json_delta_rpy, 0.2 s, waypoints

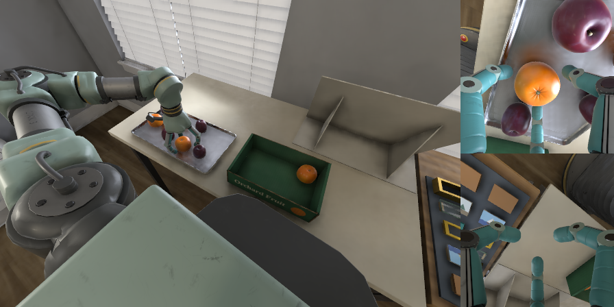R 371 -330 148, 0 0 -100, -17 99 0, 48, tips 0 -32 132, 28 16 133, -27 16 133. L 333 444 33, 0 0 -100, 50 87 -1, 76, tips 0 46 146, 40 -23 146, -40 -23 146. Base. Head 36 52. Camera 85 44 525, 50 36 -79, 58 -81 0

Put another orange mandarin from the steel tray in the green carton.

{"right": {"position": {"x": -0.2, "y": 0.0, "z": 0.1}, "thumb": {"thumb_x": 0.0, "thumb_y": 0.1, "thumb_z": 0.0}, "index": {"index_x": 0.1, "index_y": 0.0, "index_z": -0.1}, "middle": {"middle_x": -0.1, "middle_y": 0.0, "middle_z": -0.1}}, "left": {"position": {"x": 0.0, "y": -0.2, "z": -8.7}, "rotation": {"roll": 0.0, "pitch": -0.1, "yaw": 0.0}, "grip": 0.47, "thumb": {"thumb_x": 0.0, "thumb_y": -5.0, "thumb_z": 0.0}, "index": {"index_x": -4.0, "index_y": 2.5, "index_z": 0.0}, "middle": {"middle_x": 3.8, "middle_y": 2.8, "middle_z": 0.0}}, "base": {"forward": 0.0, "left": -0.1, "turn_left": 0.0}}
